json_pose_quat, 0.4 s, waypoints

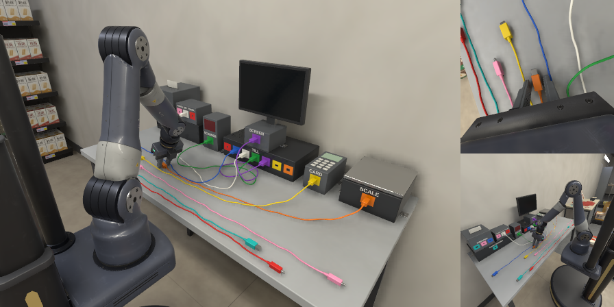R 383 258 17, 6 47 -88, 99 -13 0, 28. Base. Camera -187 -618 551, 67 60 -44, 67 -74 0
{"arm": {"position": [0.383, 0.258, 0.017], "rotation": [0.161, -0.728, -0.641, -0.180], "gripper": 0.028}, "base": [0.000, 0.000, 0.000]}

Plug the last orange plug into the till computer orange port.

{"arm": {"position": [0.383, 0.258, 0.015], "rotation": [0.161, -0.729, -0.641, -0.181], "gripper": 0.000}}
